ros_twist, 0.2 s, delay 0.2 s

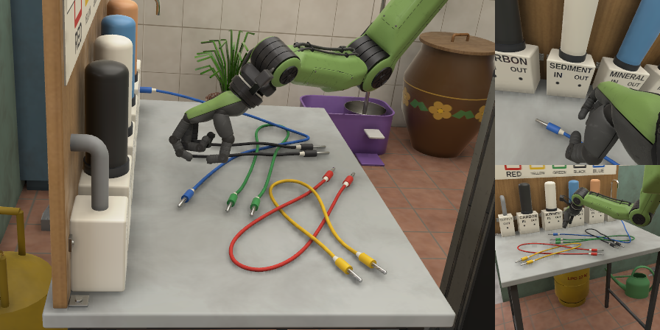R 577 -355 829, 30 20 -93, 51 -86 -2, 13, tips 17 27 107, 17 67 108, 6 44 75, -10 40 66. Base. Camera 1326 397 1317, -69 -59 -41, -68 73 9

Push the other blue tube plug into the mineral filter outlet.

twist: {linear: {x: 0.003, y: 0.007, z: -0.007}, angular: {x: -0.01, y: 0.00, z: 0.03}}
gripper: {position: 0.013}
thumb: {thumb_x: 0.000, thumb_y: 0.000, thumb_z: 0.000}
index: {index_x: 0.000, index_y: 0.000, index_z: 0.000}
middle: {middle_x: 0.000, middle_y: 0.000, middle_z: 0.000}
ring: {ring_x: 0.000, ring_y: 0.000, ring_z: 0.000}
cmd_vel: {linear: {x: 0.000, y: 0.000}, angular: {z: 0.00}}
